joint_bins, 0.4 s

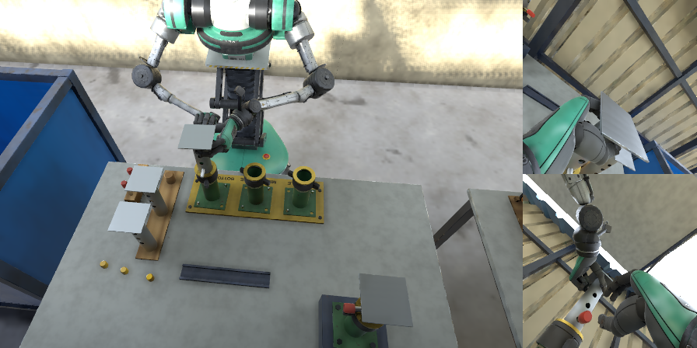R joints 50 32 -86 97 -92 -82 108, 544 -35 229, 100 0 7, -7 15 99, 31, tips 15 24 125, 24 70 126, 7 69 125, -10 41 66, -21 39 59. L joints 58 33 -55 98 9 -25 134, 653 -26 319, 34 -93 -9, -94 -34 0, 36, tips 14 -24 124, 24 -74 125, 6 -75 125, -10 -43 56, -22 -42 51. Torso joints 209. Base. Camera 1294 248 1074, -58 -7 -81, -10 99 -1

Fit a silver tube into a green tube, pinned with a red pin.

127 128 128 128 127 127 128 81 128 128 128 128 128 128 128 128 128 128 128 128 128 128 128 125 128 126 124 129 136 125 56 128 128 128 128 128 128 128 128 128 128 128 128 128 128 128 128 128 128 128
